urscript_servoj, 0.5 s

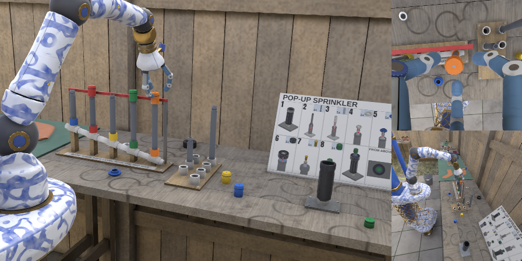R joints 28 23 31 83 -12 56 120, 622 -37 288, 36 2 -93, -41 -90 -18, 51, tips 0 -34 146, 29 17 147, -28 17 147. Torso joints 499. Base. Camera -616 -843 581, 85 44 -28, 47 -88 3
servoj([0.4839, 0.3932, 0.5389, 1.4533, -0.2037, 0.9832, 2.0923])
rq_move(163)
set_thumb([0.000, -0.034, 0.146])
set_index([0.029, 0.017, 0.147])
set_middle([-0.028, 0.017, 0.147])
set_torso([0.499])
set_base([0.000, 0.000, 0.0000])

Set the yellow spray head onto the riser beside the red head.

servoj([0.6420, 0.3855, 0.5039, 1.5286, -0.1938, 0.8048, 2.0844])
rq_move(162)
set_thumb([0.000, -0.035, 0.146])
set_index([0.030, 0.017, 0.147])
set_middle([-0.029, 0.017, 0.147])
